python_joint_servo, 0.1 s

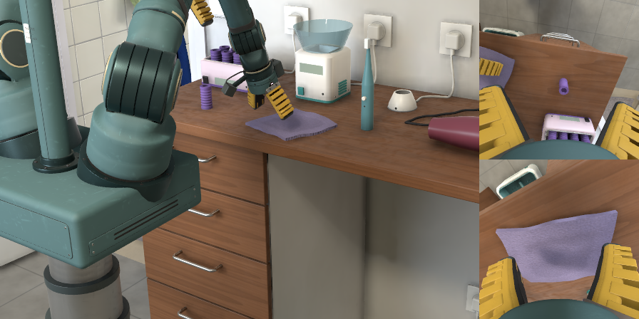R joints -34 60 -27 96 -21 20 54, 616 -36 934, 31 -9 -95, 28 96 0, 76. L joints -6 31 0 92 -23 61 17, 580 181 1125, 0 0 -100, 0 100 0, 87. Torso joints 175. Camera -825 -1075 1538, 73 57 -38, 61 -79 -4
right.servo_j([-0.600, 1.040, -0.467, 1.678, -0.370, 0.342, 0.949])
right.gripper.move(0.076)
left.servo_j([-0.100, 0.543, -0.006, 1.603, -0.397, 1.066, 0.301])
left.gripper.move(0.087)
torso.move(0.175)

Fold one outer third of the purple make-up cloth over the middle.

right.servo_j([-0.575, 1.075, -0.476, 1.631, -0.376, 0.324, 0.943])
right.gripper.move(0.075)
left.servo_j([-0.101, 0.546, -0.006, 1.599, -0.397, 1.067, 0.301])
